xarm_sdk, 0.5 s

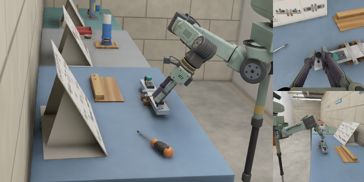R 666 154 84, 57 -15 -81, -25 -97 0, 16. Base. Camera 1055 1682 681, -18 -92 -35, -98 17 7
arm.set_servo_cartesian([666.3, 153.9, 83.8, 180.0, -35.9, -14.6])
arm.set_gripper_position(116)
base.move(0.0, 0.0, 0.0)

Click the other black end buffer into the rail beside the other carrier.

arm.set_servo_cartesian([656.6, 155.7, 83.3, 180.0, -35.9, -14.6])
arm.set_gripper_position(0)
